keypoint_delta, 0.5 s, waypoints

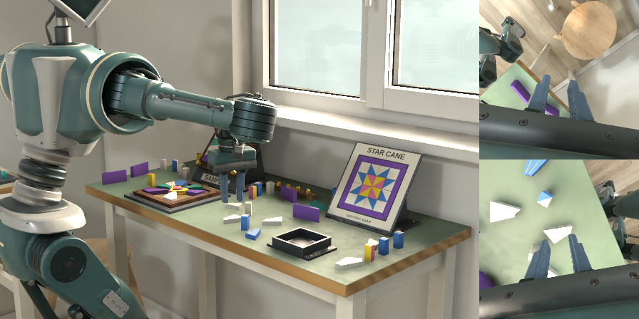R -26 505 1615, 0 100 -1, -92 -1 -40, 29. L -494 417 2097, 1 100 -1, 18 1 98, 28. Base. Camera 572, 0 25 97, 100 2 0

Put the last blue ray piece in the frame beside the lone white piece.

R547504418501499461500500538 L500500500 B500500500
